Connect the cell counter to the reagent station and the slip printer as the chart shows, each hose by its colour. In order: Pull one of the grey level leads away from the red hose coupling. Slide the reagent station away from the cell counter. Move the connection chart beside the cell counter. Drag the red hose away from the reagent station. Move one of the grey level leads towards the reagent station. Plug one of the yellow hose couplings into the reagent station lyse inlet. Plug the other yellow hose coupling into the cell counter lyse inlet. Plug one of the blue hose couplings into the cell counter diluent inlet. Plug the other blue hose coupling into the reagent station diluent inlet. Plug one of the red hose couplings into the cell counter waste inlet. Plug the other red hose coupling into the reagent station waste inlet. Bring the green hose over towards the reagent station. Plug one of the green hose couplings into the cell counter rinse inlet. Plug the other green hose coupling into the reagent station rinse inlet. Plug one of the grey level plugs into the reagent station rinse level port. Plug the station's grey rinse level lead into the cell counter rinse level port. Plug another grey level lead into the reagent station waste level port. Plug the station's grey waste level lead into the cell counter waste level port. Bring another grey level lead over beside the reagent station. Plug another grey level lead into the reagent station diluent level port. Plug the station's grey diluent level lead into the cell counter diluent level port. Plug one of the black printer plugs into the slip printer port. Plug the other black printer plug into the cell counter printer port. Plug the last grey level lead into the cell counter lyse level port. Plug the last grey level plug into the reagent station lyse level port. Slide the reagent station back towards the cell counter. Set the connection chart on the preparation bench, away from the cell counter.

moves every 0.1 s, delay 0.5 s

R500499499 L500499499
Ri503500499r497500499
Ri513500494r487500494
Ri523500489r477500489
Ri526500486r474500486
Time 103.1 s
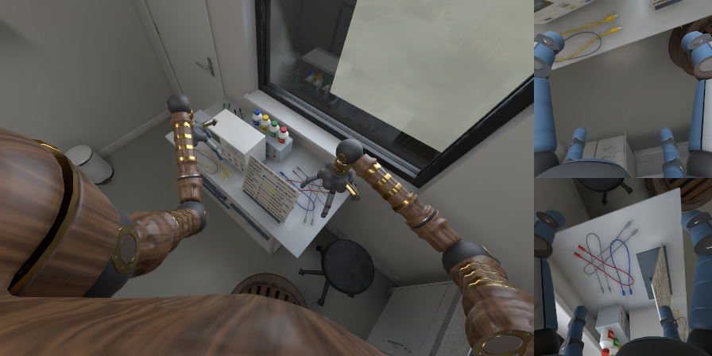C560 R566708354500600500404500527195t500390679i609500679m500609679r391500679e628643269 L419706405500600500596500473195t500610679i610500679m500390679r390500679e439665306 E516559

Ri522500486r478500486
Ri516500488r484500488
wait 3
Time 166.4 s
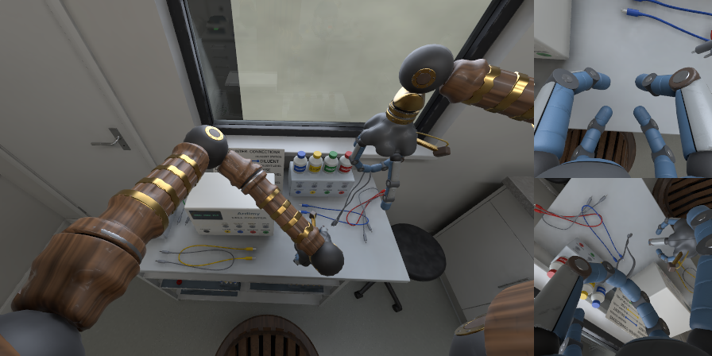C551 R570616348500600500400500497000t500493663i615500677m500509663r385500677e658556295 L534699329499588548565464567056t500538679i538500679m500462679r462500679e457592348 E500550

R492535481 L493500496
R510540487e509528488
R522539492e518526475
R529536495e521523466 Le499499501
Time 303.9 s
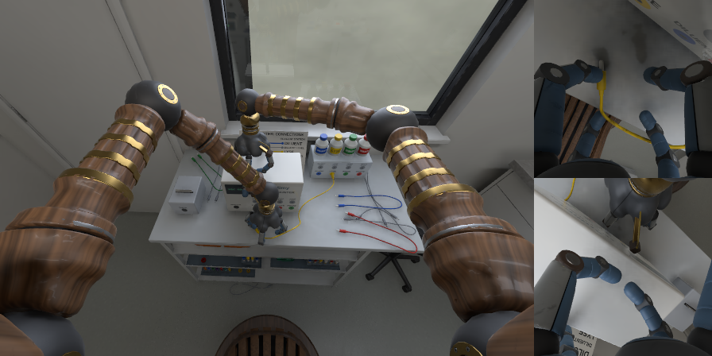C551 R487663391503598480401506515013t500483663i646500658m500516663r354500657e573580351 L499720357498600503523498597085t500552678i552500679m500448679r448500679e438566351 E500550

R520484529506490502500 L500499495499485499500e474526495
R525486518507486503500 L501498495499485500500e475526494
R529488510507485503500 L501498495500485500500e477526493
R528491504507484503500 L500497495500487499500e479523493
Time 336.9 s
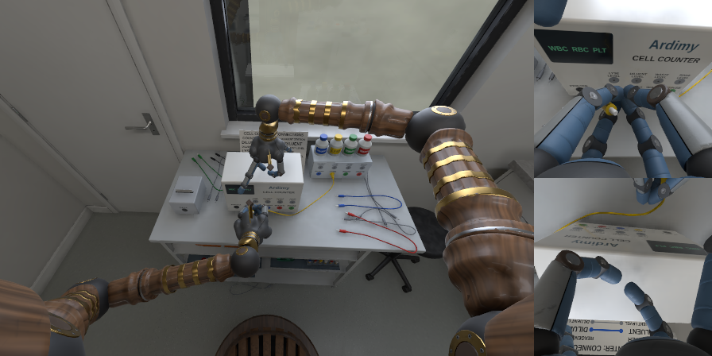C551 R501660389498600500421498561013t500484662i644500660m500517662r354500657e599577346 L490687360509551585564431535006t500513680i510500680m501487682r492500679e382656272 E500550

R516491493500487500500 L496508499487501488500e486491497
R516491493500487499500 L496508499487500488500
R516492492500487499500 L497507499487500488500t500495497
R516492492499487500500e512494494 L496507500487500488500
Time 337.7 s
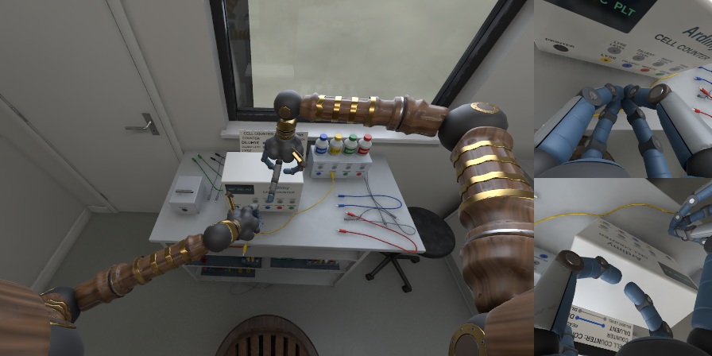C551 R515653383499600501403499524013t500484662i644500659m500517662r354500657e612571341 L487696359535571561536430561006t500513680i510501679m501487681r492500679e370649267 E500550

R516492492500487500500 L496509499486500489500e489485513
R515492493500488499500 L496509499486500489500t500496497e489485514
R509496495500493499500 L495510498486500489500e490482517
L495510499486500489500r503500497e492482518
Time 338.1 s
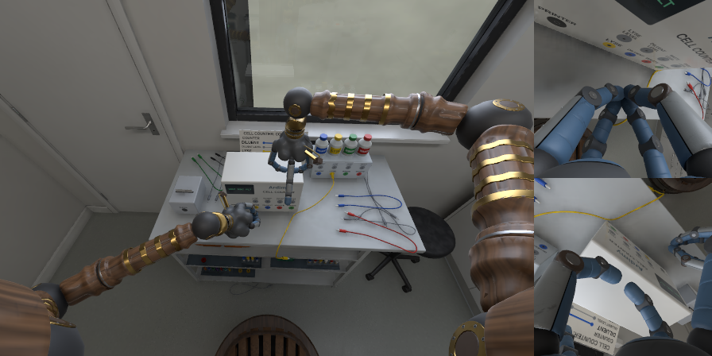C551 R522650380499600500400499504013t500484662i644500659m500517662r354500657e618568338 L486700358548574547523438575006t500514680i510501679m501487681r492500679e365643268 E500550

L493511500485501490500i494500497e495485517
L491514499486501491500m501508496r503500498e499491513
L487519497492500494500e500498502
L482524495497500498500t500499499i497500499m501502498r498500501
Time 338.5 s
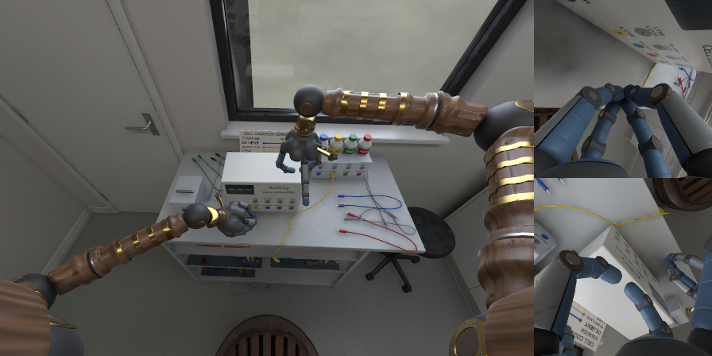C551 R528647378500600500401500486013t500484662i644500659m500517662r354500657e623566334 L485704358560573531513452587007t500514680i510501679m502487681r492500679e360636273 E500550

L481521495
L484516495
L492508497500500500500t500498499
hold
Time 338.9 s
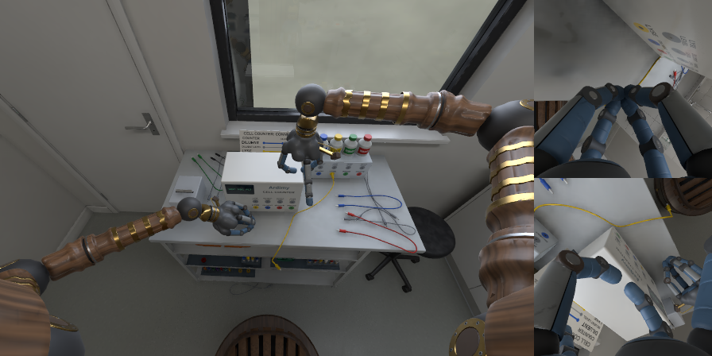C551 R529647378500600500401500485013t500484662i644500659m500517662r354500657e623566334 L481709357571569517508469595007t500514679i510501679m502487681r492500678e358632276 E500550

Lt500500499i500500499m501501499r501500500
R501499499 Lt500500498i495500497m501503497r501500498
Li495500496m501504496
Lt500499498
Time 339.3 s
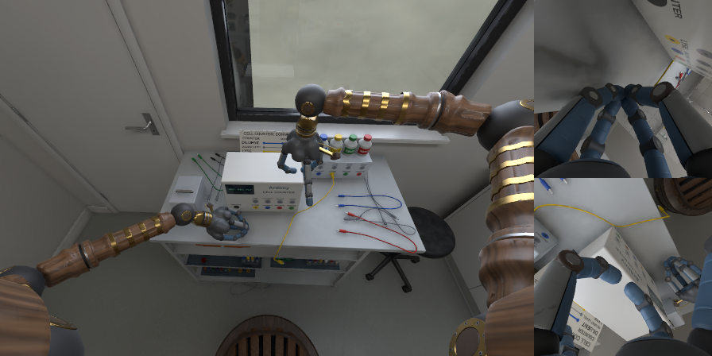C551 R529647378500600500401500485013t500484662i644500659m500517662r354500657e623566335 L474718356571568516507470595009t500515679i510501680m502486680r490500679e357634272 E500550

R501499498 L501499499r501499499
R502499498 L502499499i496499498
hold
hold
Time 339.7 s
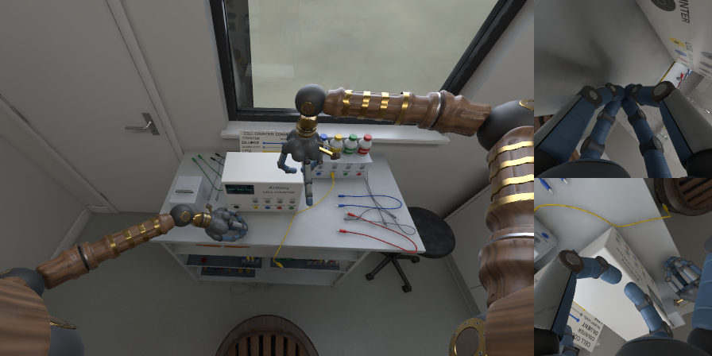C551 R529647378500600500401500485013t500484662i644500659m500517662r354500657e623566334 L474718356571568516507470595010t500516679i510502679m503486679r491500678e357634272 E500550

L501499499r502499499
hold
hold
Lr502498499
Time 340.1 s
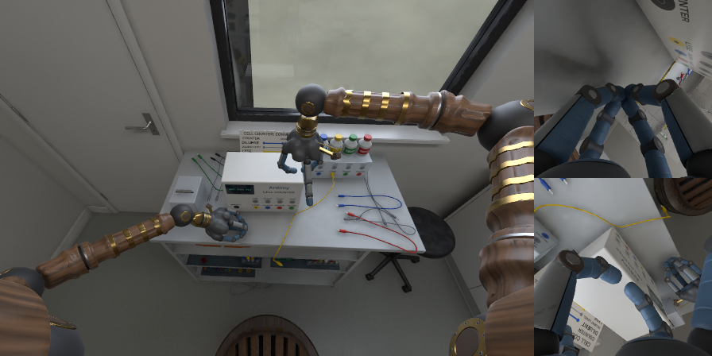C551 R529647378500600500401500485013t500484662i644500659m500517662r354500657e624566334 L474718356571568516507470595010t500516678i509502678m503487678r491500677e358634273 E500550

hold
hold
hold
hold
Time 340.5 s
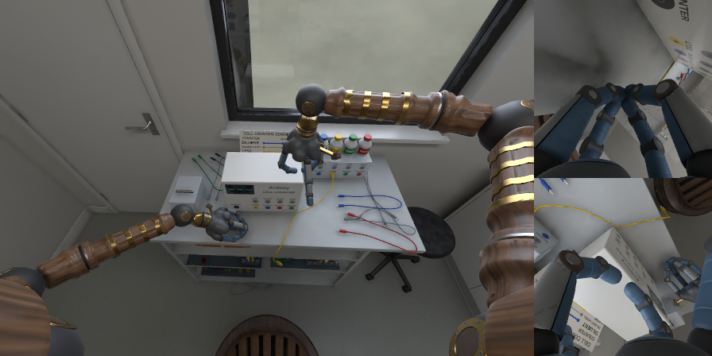C551 R529647378500600500401500485013t500484662i644500659m500517662r354500657e624566334 L475718356571568516507470595010t500516678i509502678m503487678r491500677e358634273 E500550

Lt500498499i495499498
hold
hold
Lm501504498
hold
hold
hold
hold
hold
hold
hold
hold
hold
hold
Lm501505498
hold
hold
hold
hold
hold
hold
hold
hold
hold
hold
hold
Lm500504498
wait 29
B496500499
B485501497
R501498497 B469502493
B457503491
B454503490
B460502492
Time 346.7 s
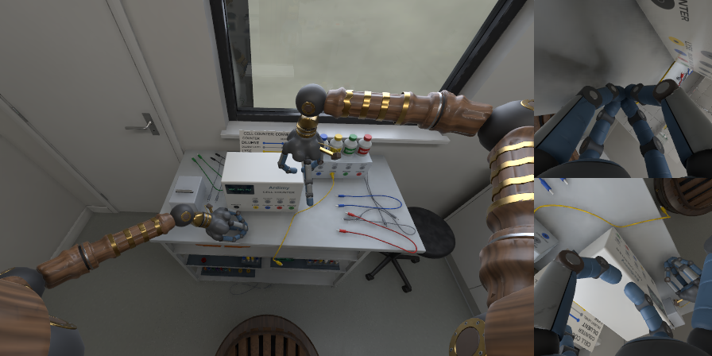C551 R529647378500600500401500485013t500484662i644500659m500517662r354500657e624566334 L474718356571568516507470595010t500516678i509502679m503487679r491499677e358634273 E500550

B473501494
hold
hold
hold
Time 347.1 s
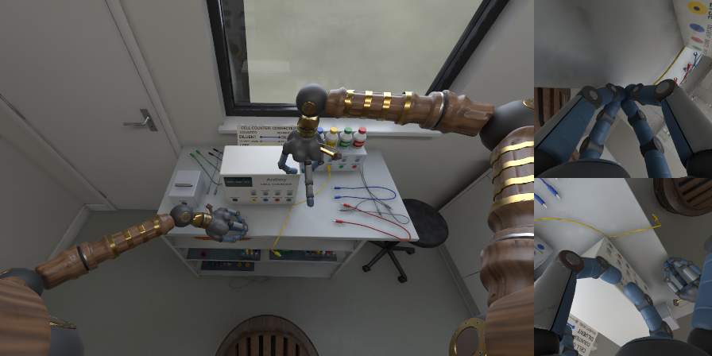C551 R529646376500600500401500485013t500484662i644500659m500517662r354500657e624566334 L474717355571568516508470595010t500516678i509502679m503487679r491499677e357633272 E500550

hold
hold
hold
hold
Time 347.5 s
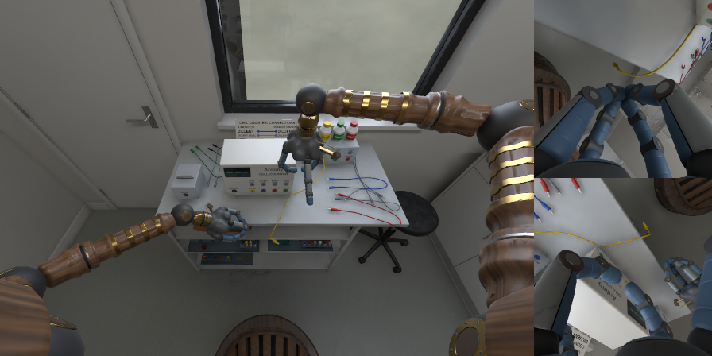C550 R529647379500600501401500486013t500484662i644500659m500517662r354500657e623566336 L475718358571568516507470595010t500516678i509502679m503487679r491499677e358634275 E500550

hold
hold
hold
hold
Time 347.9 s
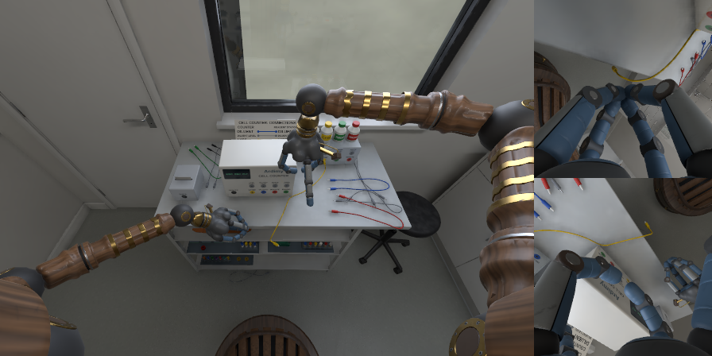C551 R529646377500600500401500485013t500484662i644500659m500517662r354500657e624566334 L474718356571568516507470595010t500516678i509502679m503487679r491499677e357633272 E500550

hold
Li496500497
hold
hold
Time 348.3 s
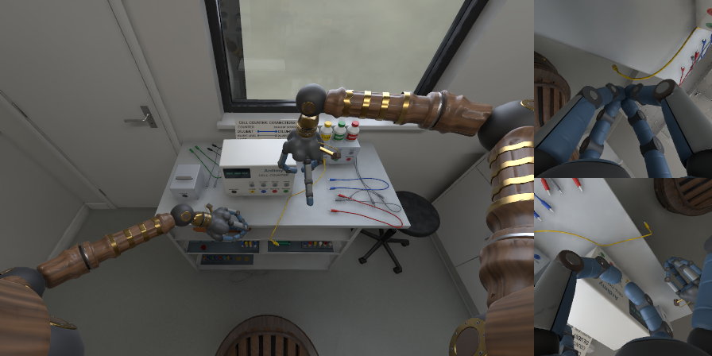C551 R529647378500600500401500486013t500484662i644500659m500517662r354500657e624566334 L474718356571568516507470595010t500516678i509502679m503487679r491499677e358634273 E500550

Li496499498
hold
hold
hold
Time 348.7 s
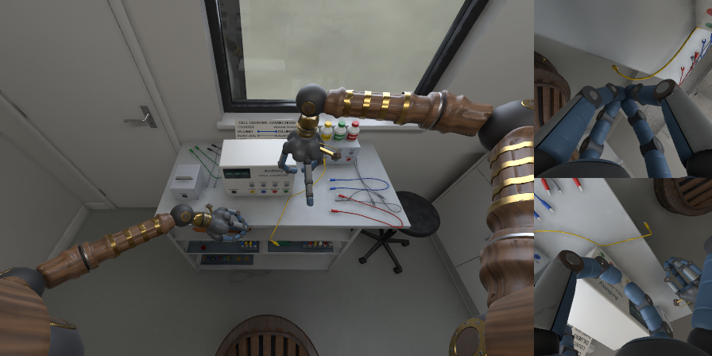C551 R529646378500600500401500485013t500484662i644500659m500517662r354500657e624566334 L474718356571568516507470595010t500516678i509502678m503487679r491499677e358634273 E500550

hold
R500503488500502500500t500496501m500503501 L500491499m500503498
R498507476500505500500t500493501m500507501 L500483497t500505501i504499500m500496500r494499501
R497512464500509500500 L499477490502500500500t500517501i519499501m500482501r480499502
R495518457500512500500t500496500e506510496 L498475481504500500500t500524501i529499501m500474501r471499502
R493526459500514500500m500502500 L497480470505499500500r475500502
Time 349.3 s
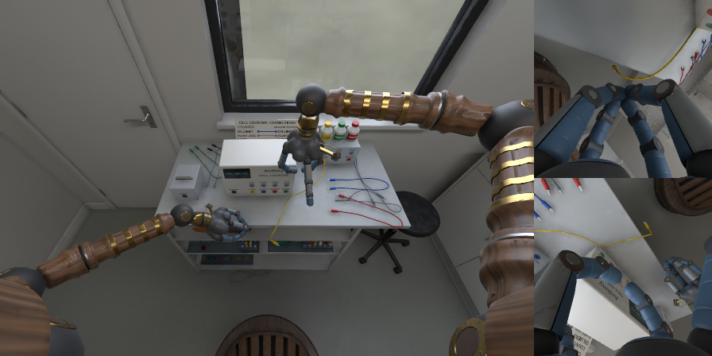C551 R529647378500600500401500485013t500484662i644500659m500517662r354500657e624566334 L474718356571568516507470595010t500516678i509502678m503487679r491499677e358634273 E500550

R491534466500515500500 L496486463506499500500t500510500m499486500r485501501
R488540475499516500500 L492487463507499500500t500502500m499495500
R487544483499517500500 L488484466507499500500m498499500e482482468
R487546489500517500500 L482478476507499500500t500499500i501499500e476464484
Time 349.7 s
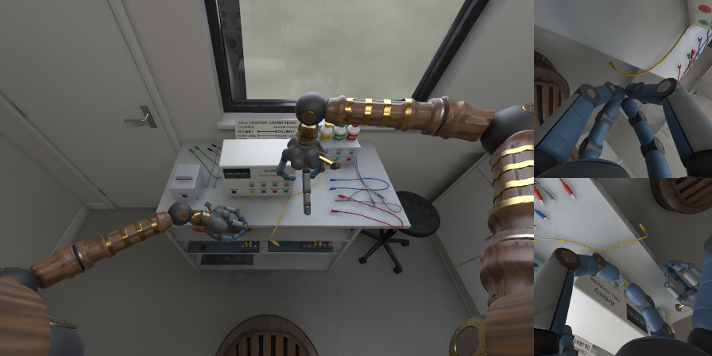C551 R528651366500600500400500496025t500478663i644500659m500522663r354500657e626569332 L474710353571568517507468595028t500526679i517501678m503479679r481498678e353630268 E500550

R487546493500517501500 L478473488507500500500t500499500r500501500e475454497
R487546500500517501500 L477472501507500500500t500499500i500499500m499501500e478453505
R488545506500516500500 L479474512508499500500t500499500e482454515
R490540518501515500500 L484479524508499500500e489466521
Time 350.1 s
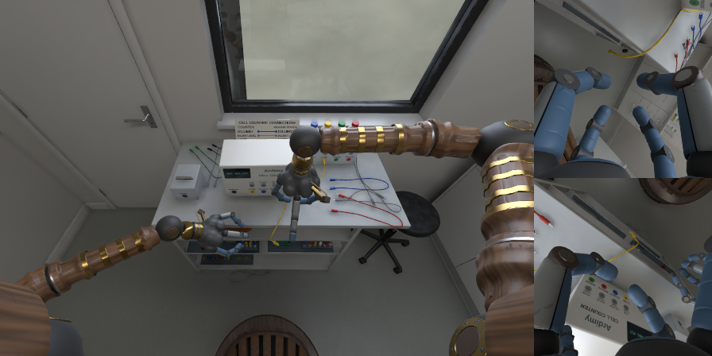C551 R523667354500600500402500520027t500477663i644500659m500523663r354500657e623582334 L471703339570566526506459591060t500540679i538501679m502461679r462499679e346625252 E500550

R491534530501515500500 L489486532507499500500t500499500i499500500r501500500e496481522
R494528537501514501500 L493490534506499500500e501491523
R496524537501511501500 L496493532505499500500e502496521
R499521525501507501500 L498495525504499500500e503499517
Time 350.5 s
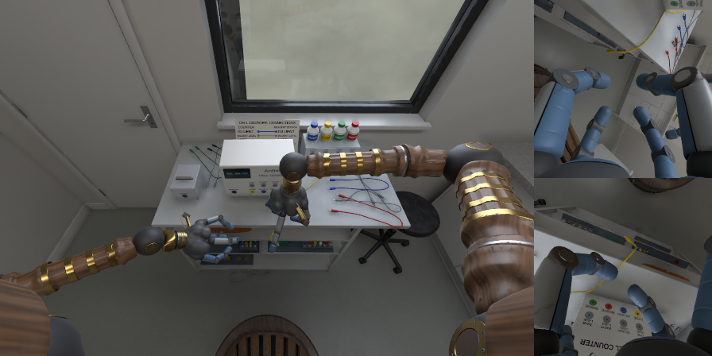C551 R517688352500600499410500545027t500477663i644500659m500523663r354500657e617597334 L461692336569563534505449586058t500539679i538500679m501461679r462500679e337607251 E500550

R500518510 L499496516503500501500e503499513
R501510501 L500498507e502501507
R501502499501500500500 L501499501501499500500e501501504
Le501501503
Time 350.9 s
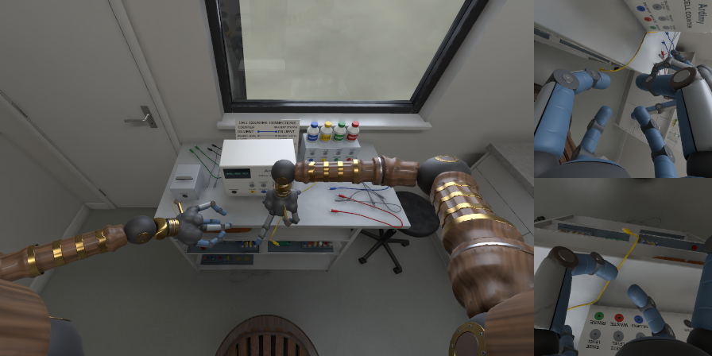C551 R514703365500600499422501563027t500477663i644500659m500523663r354500657e609606335 L456687350569560541504441581057t500538679i538500679m500462679r462500679e336601260 E500550

hold
R501502500
R503516501501498500500
R505530502501496501500e494512497 L501499499
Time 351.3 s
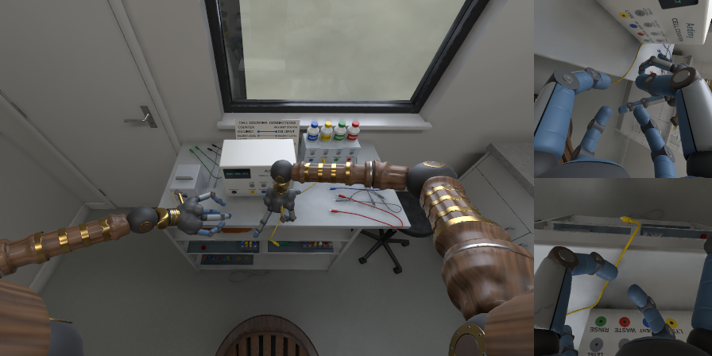C551 R513710370500600499425500566027t500477663i644500659m500523663r354500657e607609334 L455686356568559543504438579057t500538679i538500679m500462679r462500679e337600262 E500550

R504534501 Le500498504
R502530499
R501523498
R501516499
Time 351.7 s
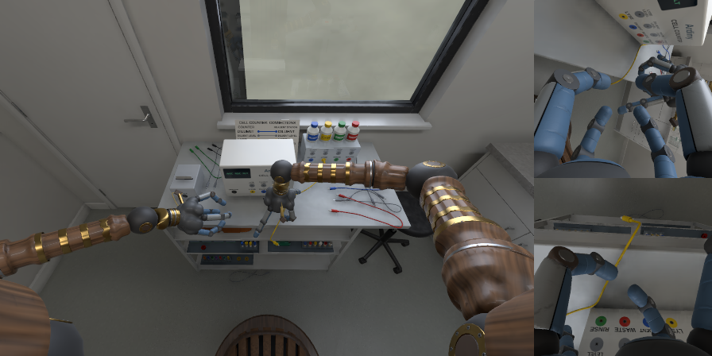C551 R513711371500600500425500566027t500477663i644500659m500523663r354500657e606610334 L455686357568559544503438578057t500538679i538500679m500462679r462500679e337601262 E500550

R501510499
R501506499
hold
hold
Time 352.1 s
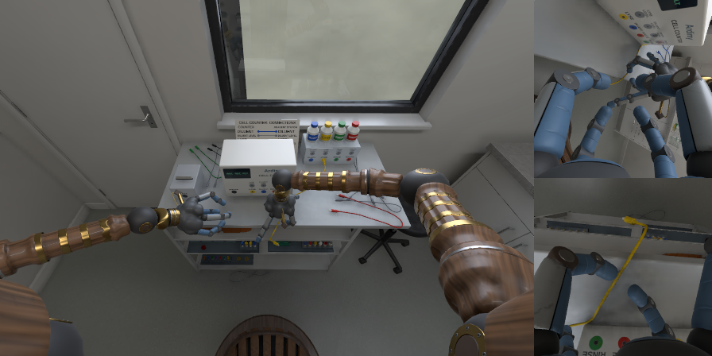C551 R514725371500600500423500564027t500477663i644500659m500523663r354500657e604616332 L455685357568559544503438579057t500538679i538500679m500462679r462500679e337600262 E500550

hold
Rt500504500i502500498m500495500
hold
Rt500504500
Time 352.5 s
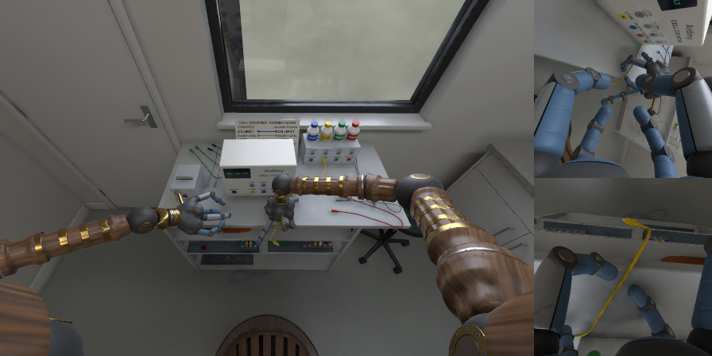C551 R514728371499600500423499564026t500477662i644500659m500523663r354500657e603618332 L455685357568559544503438578057t500538679i538500679m500462679r462500679e337600262 E500550

Rt500504501m500496501
Rt500504501m500496501
Rt500504501m500496501
Rt500504501m500496501
Rt500504501m500495501
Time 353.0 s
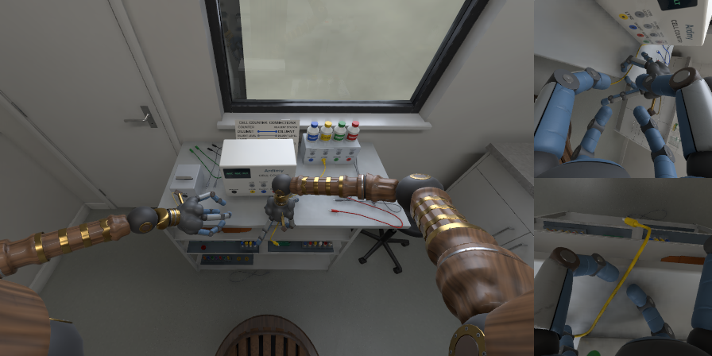C551 R514729371499600500423499564019t500481662i644500660m500519662r354500657e603618332 L455685357568559544503438578057t500538679i538500679m500462679r462500679e337600262 E500550

Rt500504500m500495500
Rt500504500m500495500
Rt500505500m500495500
Rt500500501m500495500
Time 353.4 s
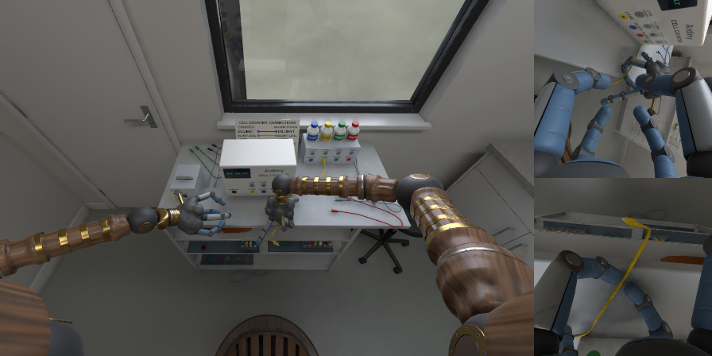C551 R514728371499600501423499564009t500486662i643500660m500515662r354500657e603618332 L455685357568559544503438578057t500538679i538500679m500462679r462500679e337600263 E500550

Rt500502498i502500498m500496497r501500501
Rt500506495i499500501m500490493r506500505
Rt500511492i495500504m500485488r507500506
Ri492500506m500484488r508500506
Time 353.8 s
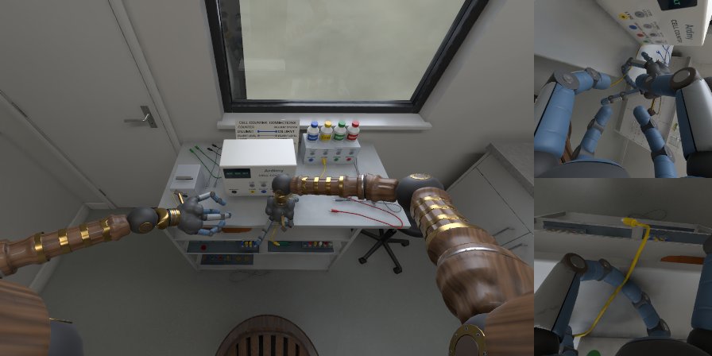C551 R514728371499600501423499564002t500489663i643500660m500511663r354500657e603618332 L455685357568559544503438578057t500538679i538500679m500462679r462500679e337600263 E500550

Ri491500507r508500506
Ri492500506r508500506
R501500499i492500505r508500506
R501498499r508500506
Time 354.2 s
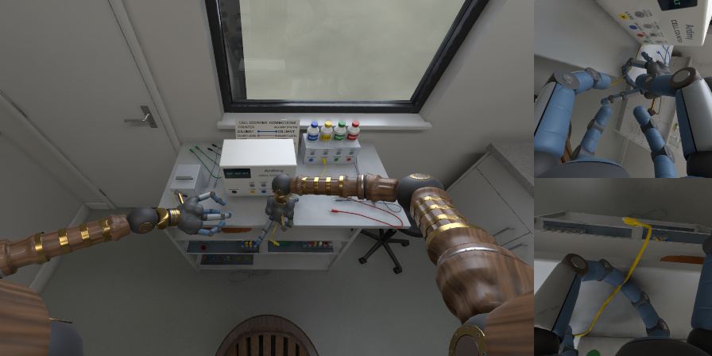C551 R514728371499600500423499564000t500490663i642500661m500509663r357500660e603618332 L455685357568559544503438578057t500538679i538500679m500462679r462500679e337600263 E500550

R501495499i495500503r508500505
R501492498i493500504m500485488r508500505
R503488498499499500500i493500504r508500505
R506482498500498500500r508500505e506488504
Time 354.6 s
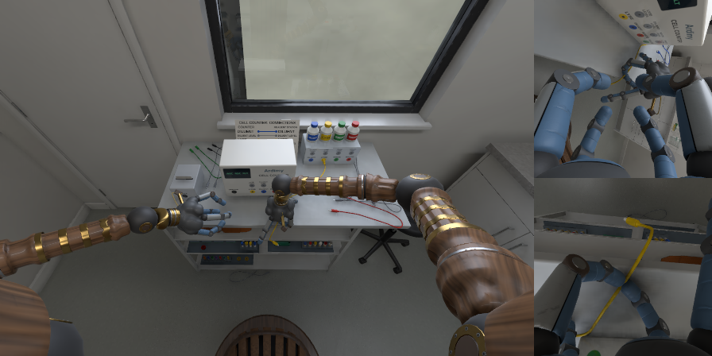C551 R514728371500600501423499564000t500490662i633500669m500509662r362500664e603618332 L455685357568559544503438578057t500538679i538500679m500462679r462500679e337600263 E500550

R509478497500496500500i497500502r508500505e511484503
R513476494500495500500i497500501r509500505e515484500
R517474494499495500500e518484498 Le501499504
R518474495499494500500i499500500e518483498
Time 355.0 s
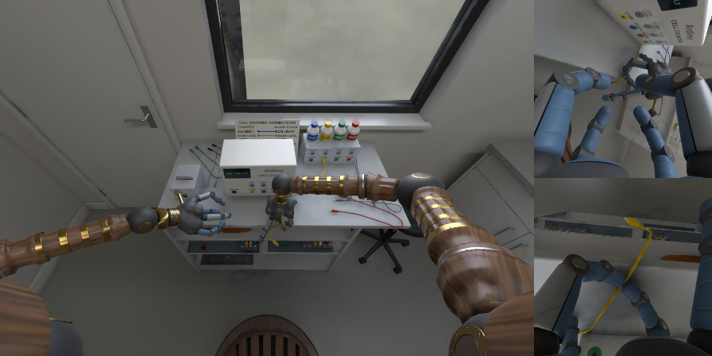C551 R514727371500600501423499564000t500490663i626500672m500509663r370500669e604617332 L455685357568559544503438579057t500538679i538500679m500462679r462500679e337600262 E500550

R517474496500491500500i498500501r502500501e517481499
R516475495500489500500i497500501r502500500e515480499
R517475496499488500500
R517474497499487500500r502500500
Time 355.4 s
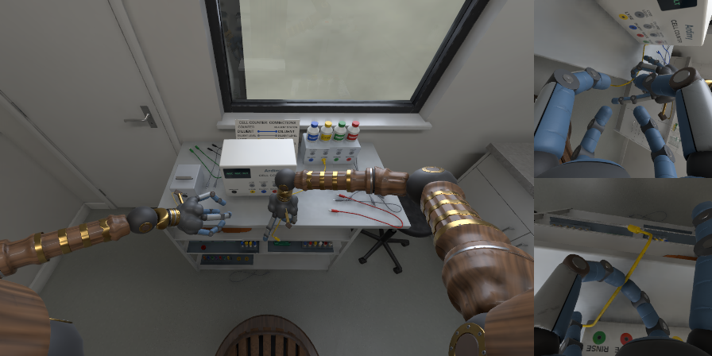C551 R519717369500600501419499559000t500491663i619500676m500509663r380500675e611609332 L455685357568559544503438578057t500538679i538500679m500462679r462500679e337601262 E500550

R517474497500487500500
R517474498500488499500
R517474500499487499500e512476499
R516474502499486500500e511475499
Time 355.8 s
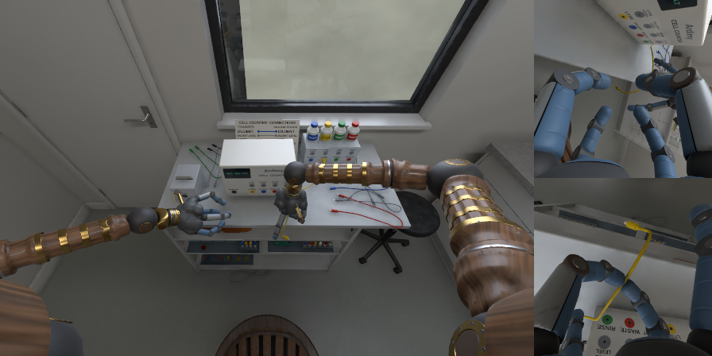C551 R526706368500600501411499547000t500491663i617500677m500509663r384500677e619600331 L455686357568559544503438578057t500538679i538500679m500462679r462500679e337600262 E500550

R516474503500485500500
R516475504500485500500
R516475505500485500500
R516475506500485500500
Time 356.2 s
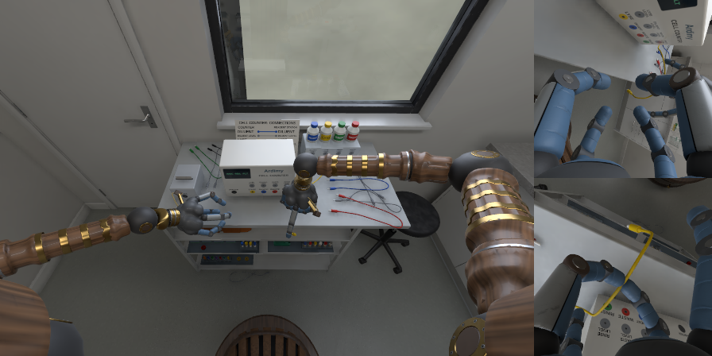C551 R533694368500600501404500528000t500491663i615500677m500509663r385500677e626591330 L455686357568559544503438578057t500538679i538500679m500462679r462500679e337601262 E500550

R514477506500487500500
R512481505499489500500
R508487502499492499500e502487500
hold
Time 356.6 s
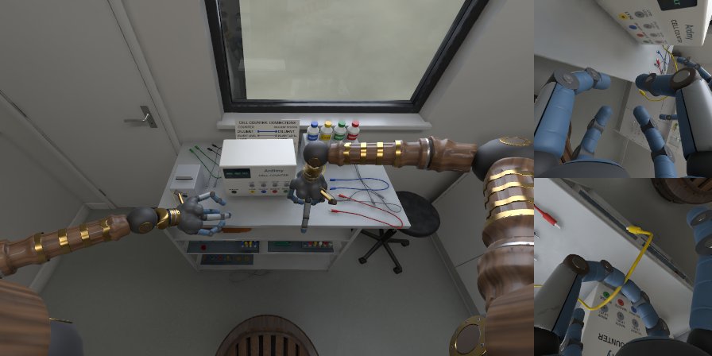C551 R540683369500600501400500506000t500491663i615500677m500509663r385500677e632581328 L455685357568559544503438578057t500538679i538500679m500462679r462500679e337600262 E500550

hold
R500500499
hold
hold
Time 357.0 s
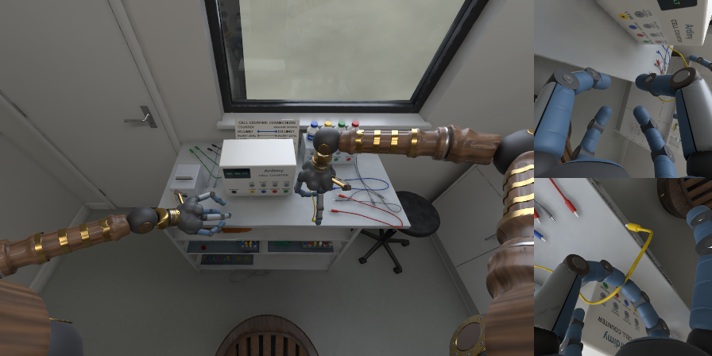C551 R545674372500600500401500486000t500491663i615500677m500509663r385500677e634574326 L455685357568559544503438578057t500538679i538500679m500462679r462500679e337600262 E500550

hold
L511503497499500500500e506517500
L523507495497499499500e513536496
L534509493495498499500e520550494
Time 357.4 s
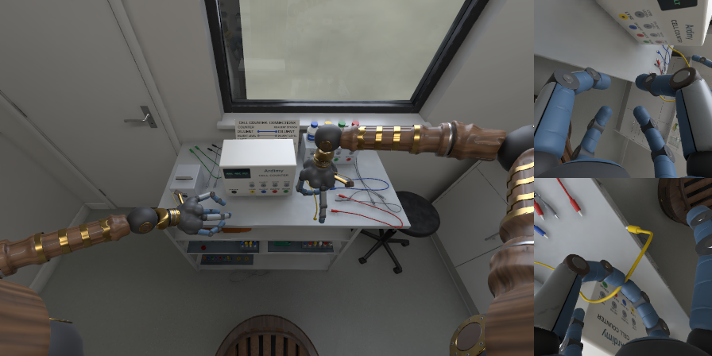C551 R545673372501600500401500485000t500491663i615500677m500509663r385500677e634573326 L455686357568559544503438578057t500538679i538500679m500462679r462500679e337601262 E500550

L541511492493497499500
L545513492492496499500
L545513491491496499500e533549505
L545513491490496499500e535545507
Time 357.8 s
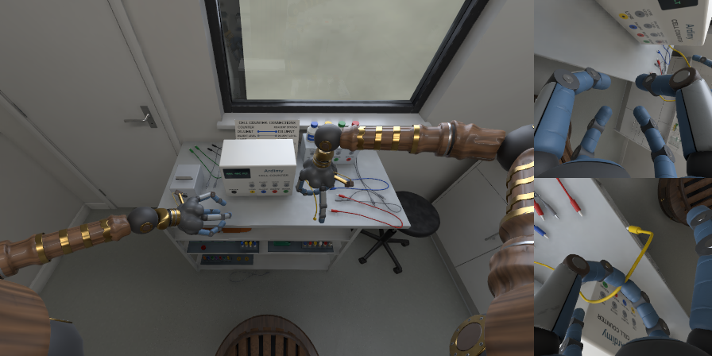C551 R545673372501600500401501485000t500491663i615500677m500509663r385500677e634573326 L458687356568559543503439579057t500538679i538500679m500462679r462500679e339608261 E500550

L544513491490496499500e536541509
L544513491490496499500e538539511
L544513492490495500500
L545512492490495500500
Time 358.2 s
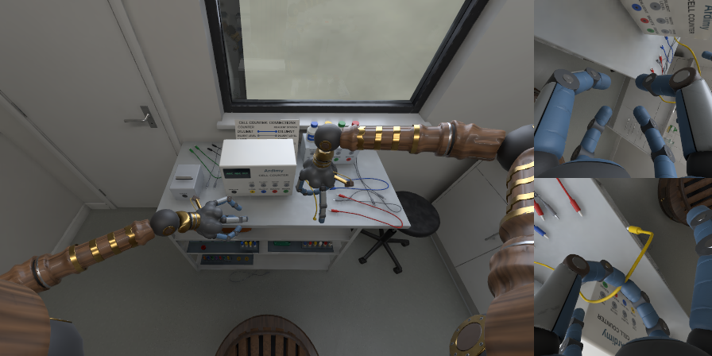C551 R545673372501600500401501485000t500491663i615500677m500509663r385500677e634573326 L476692353568562539498448586057t500538679i538500679m500462679r462500679e351630261 E500550

L545511493490495499500e543531510
L544511493490495499500e546530508
L544511494490495500500e547528508
L545510496491495500500e549525508
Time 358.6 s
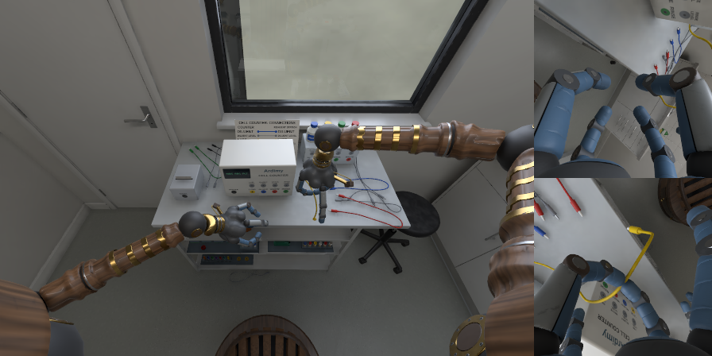C551 R545673372501600500401501485000t500491663i615500677m500509663r385500677e634573326 L495699350567567533492463592057t500538679i538500679m500462679r462500679e367647264 E500550

R500499499 L546507498492495500500e551523507
L546504500493495500500e553521506
L544502502493496500500e554518506
L537501503495497500500e545512505
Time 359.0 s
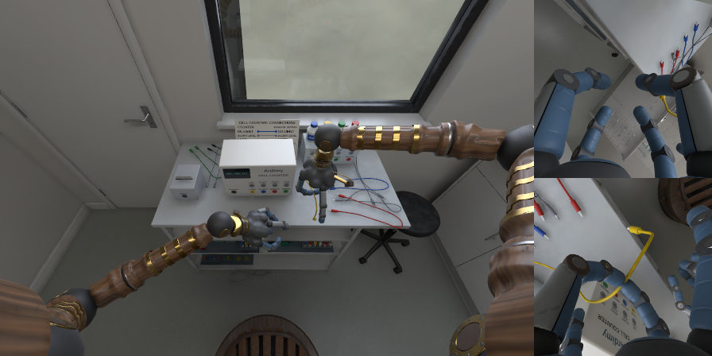C551 R545673372501600500401501485000t500491663i615500677m500509663r385500677e634573326 L515704347565571527484478596057t500538679i538500679m500462679r462500679e386660268 E500550

L527500503497498500500e533507505
L514499502
L503498500
L498498499501499499500
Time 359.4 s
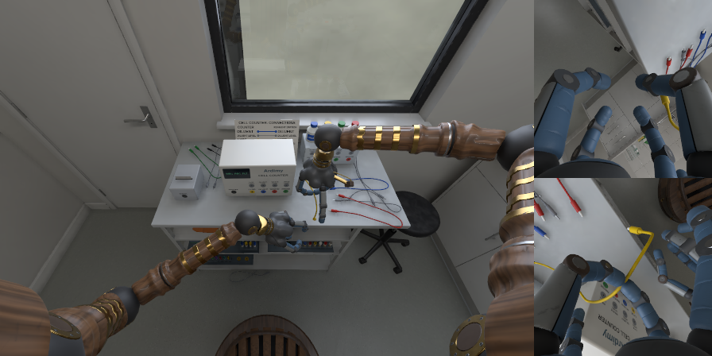C551 R545673372501600500401501485000t500491663i615500677m500509663r385500677e633573326 L535707347564574522478491597057t500538679i538500679m500462679r462500679e409669272 E500550

hold
hold
hold
hold
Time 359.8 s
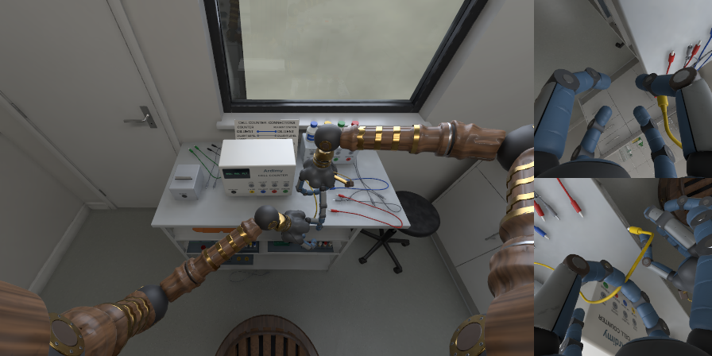C551 R545673372500600500401500485000t500491663i615500677m500509663r385500677e633573326 L545708348563575519476496597057t500538679i538500679m500462679r462500679e417671273 E500550

L498500500
L497500499
L497499499
hold
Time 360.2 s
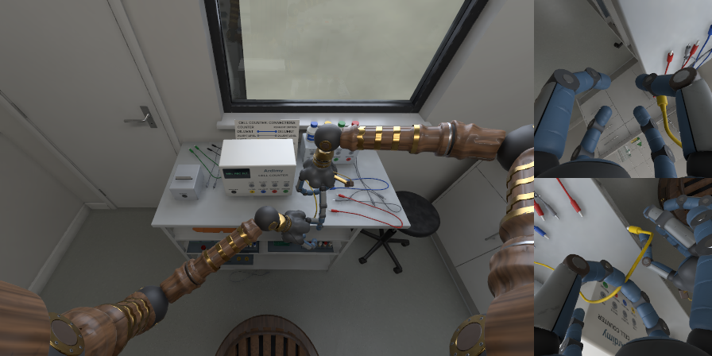C551 R545673372500600500401500485000t500491663i615500677m500509663r385500677e633573326 L545708348563575520475495597057t500538679i538500679m500462679r462500679e418671272 E500550

hold
hold
L500494503
L501488507499500500500
